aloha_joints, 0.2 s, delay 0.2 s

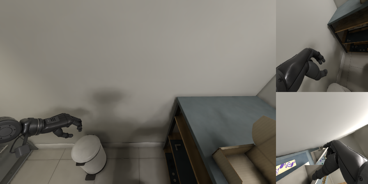R joints 32 139 -88 64 83 -75 72, -215 -814 329, -55 7 -83, -69 -60 40, 71, tips 15 -12 123, 15 106 124, 6 44 74, -10 40 66, -21 39 59. L joints 24 95 -37 125 -76 27 155, 382 298 64, 15 -14 -98, -70 69 -21, 25, tips 15 -27 124, 24 -67 125, 6 -66 125, -10 -40 66, -22 -39 60. Torso joints 261. Base. Head 0 35. Camera 110 -1 522, 78 0 -62, 0 -100 0
[0.416, 1.659, -0.641, 2.175, -1.327, 0.464, 2.698, 0.26, 0.015, -0.027, 0.124, 0.024, -0.067, 0.125, 0.006, -0.066, 0.125, -0.010, -0.040, 0.066, -0.022, -0.039, 0.060, 0.560, 2.419, -1.530, 1.114, 1.440, -1.313, 1.260, 0.74, 0.015, -0.012, 0.123, 0.015, 0.106, 0.124, 0.006, 0.044, 0.074, -0.010, 0.040, 0.066, -0.021, 0.039, 0.059, 0.261, 0.000, 0.000, 0.000, 0.001, 0.609]

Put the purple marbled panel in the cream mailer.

[0.416, 1.660, -0.642, 2.175, -1.326, 0.463, 2.696, 0.26, 0.015, -0.027, 0.124, 0.023, -0.067, 0.125, 0.006, -0.067, 0.126, -0.010, -0.041, 0.066, -0.021, -0.039, 0.059, 0.595, 2.248, -1.581, 1.093, 1.384, -1.234, 1.159, 0.48, 0.015, 0.004, 0.125, 0.015, 0.091, 0.125, 0.006, 0.044, 0.075, -0.010, 0.040, 0.066, -0.021, 0.039, 0.060, 0.260, 0.000, 0.000, 0.000, 0.000, 0.609]
